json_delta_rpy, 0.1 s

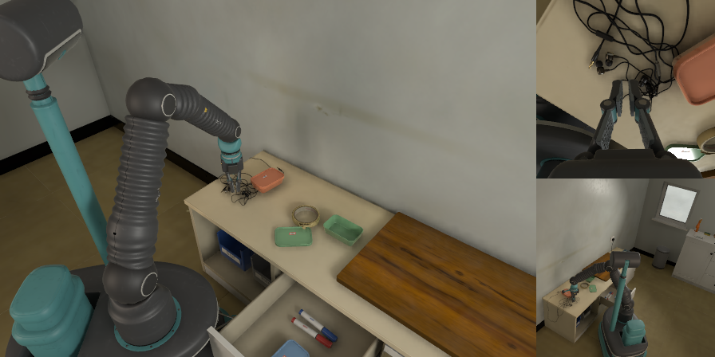R 286 463 437, 0 0 -100, 99 12 0, 8. Camera 399 -596 1282, 0 79 -61, 100 -4 -4

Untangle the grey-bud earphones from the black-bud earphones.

{"arm": {"position": {"x": 0.3, "y": 3.5, "z": -1.0}, "rotation": {"roll": 0.0, "pitch": 0.0, "yaw": -1.9}, "grip": 0.09}}
